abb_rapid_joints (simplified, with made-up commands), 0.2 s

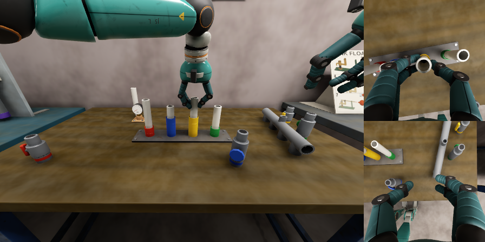R joints 53 79 -23 125 -106 90 -37, 468 -307 228, 43 1 -90, 1 -100 0, 44, tips 0 -31 145, 12 30 146, -12 30 147. L joints 91 18 -60 63 -123 83 -43, 614 -44 137, 34 -5 -94, -23 -97 -3, 16, tips 0 17 144, 12 -16 146, -12 -15 145. Torso joints 464. Base. Head 0 25. Camera 198 0 264, 91 0 -42, 0 -100 0
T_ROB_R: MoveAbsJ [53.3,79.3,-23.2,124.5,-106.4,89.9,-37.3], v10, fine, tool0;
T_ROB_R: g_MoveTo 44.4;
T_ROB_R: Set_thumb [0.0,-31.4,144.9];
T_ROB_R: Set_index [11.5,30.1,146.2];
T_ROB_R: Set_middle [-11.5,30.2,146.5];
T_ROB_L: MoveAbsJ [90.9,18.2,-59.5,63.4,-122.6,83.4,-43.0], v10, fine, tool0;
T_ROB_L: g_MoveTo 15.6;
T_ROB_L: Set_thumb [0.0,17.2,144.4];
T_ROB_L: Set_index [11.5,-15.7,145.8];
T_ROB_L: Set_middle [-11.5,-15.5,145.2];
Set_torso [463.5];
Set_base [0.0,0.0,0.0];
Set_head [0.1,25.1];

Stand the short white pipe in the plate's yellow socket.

T_ROB_R: MoveAbsJ [53.6,79.4,-23.0,124.4,-106.2,90.0,-37.4], v20, fine, tool0;
T_ROB_R: g_MoveTo 44.5;
T_ROB_R: Set_thumb [0.0,-31.5,144.8];
T_ROB_R: Set_index [11.5,30.2,146.1];
T_ROB_R: Set_middle [-11.5,30.4,146.5];
T_ROB_L: MoveAbsJ [90.0,17.7,-60.3,62.4,-123.0,82.3,-43.3], v100, fine, tool0;
T_ROB_L: g_MoveTo 0.7;
T_ROB_L: Set_thumb [0.0,-8.9,131.3];
T_ROB_L: Set_index [11.5,5.9,137.2];
T_ROB_L: Set_middle [-11.5,4.4,137.3];
Set_torso [462.5];
